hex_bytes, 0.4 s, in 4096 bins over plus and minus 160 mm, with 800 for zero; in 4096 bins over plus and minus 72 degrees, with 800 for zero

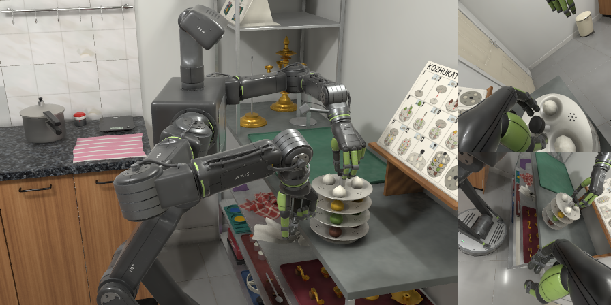R 120 578 975, -9 97 -21, 33 23 91, 18, tips 15 31 124, 23 63 126, 6 63 125, -10 40 66, -21 39 60. L 314 594 1326, 0 100 -2, -29 2 96, 40, tips 16 -19 125, 24 -74 126, 6 -74 125, -10 -39 62, -22 -39 58. Base. Camera 800, 0 37 93, 100 1 0

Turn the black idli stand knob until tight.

800800800800800800D168008008008008008008008008008008008008008008007EF7F87FE7FF7E53E29628008008008008008008008008008017EF8117FB7FE80E800800800
